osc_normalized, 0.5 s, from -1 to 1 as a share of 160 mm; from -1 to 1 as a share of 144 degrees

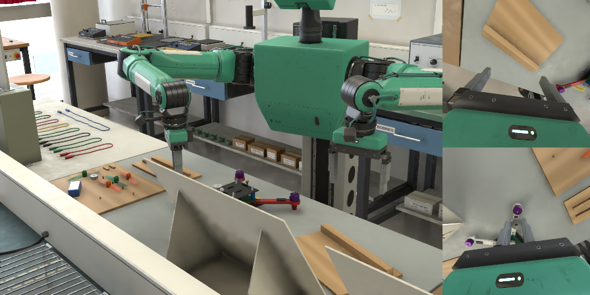R 612 -116 122, 0 0 -100, -66 -76 0, 24. L 564 384 171, 0 0 -100, -3 -100 0, 110. Base. Camera 1688 825 680, -76 -56 -33, -58 81 -4

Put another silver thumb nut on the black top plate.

[-0.268, 0.457, -0.001, -0.002, 0.000, 0.298, 0.99, 0.000, 0.000, 0.000, 0.000, 0.000, 0.000, -1.00, 0.000, 0.000, 0.000]
